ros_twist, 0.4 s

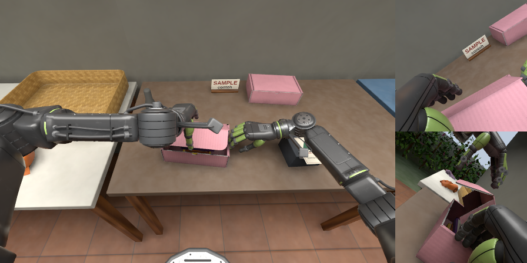R 475 -142 75, 0 54 -84, 1 84 54, 31, tips 15 24 124, 21 71 125, 4 69 125, -12 70 122, -27 72 109. L 455 16 192, 20 -17 -97, -97 10 -21, 92, tips 15 7 124, 21 -100 126, 4 -100 125, -12 -101 122, -27 -100 105. Base. Head 0 49. Camera 100 0 592, 66 0 -75, 0 -100 0

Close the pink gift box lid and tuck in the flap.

right_twist: {linear: {x: 0.000, y: 0.000, z: 0.000}, angular: {x: 0.00, y: 0.00, z: 0.00}}
right_gripper: {position: 0.027}
right_thumb: {thumb_x: 0.000, thumb_y: 0.000, thumb_z: 0.000}
right_index: {index_x: 0.000, index_y: 0.000, index_z: 0.000}
right_middle: {middle_x: 0.000, middle_y: 0.000, middle_z: 0.000}
right_ring: {ring_x: 0.000, ring_y: 0.000, ring_z: 0.000}
right_little: {little_x: 0.000, little_y: 0.000, little_z: 0.000}
left_twist: {linear: {x: -0.034, y: 0.003, z: 0.014}, angular: {x: -0.02, y: -0.06, z: 0.02}}
left_gripper: {position: 0.092}
left_thumb: {thumb_x: 0.000, thumb_y: 0.000, thumb_z: 0.000}
left_index: {index_x: 0.000, index_y: 0.000, index_z: 0.000}
left_middle: {middle_x: 0.000, middle_y: 0.000, middle_z: 0.000}
left_ring: {ring_x: 0.000, ring_y: 0.000, ring_z: 0.000}
left_little: {little_x: 0.000, little_y: 0.000, little_z: 0.000}
cmd_vel: {linear: {x: 0.000, y: 0.000}, angular: {z: 0.000}}
head: {pan: 0.00, tilt: 0.00}
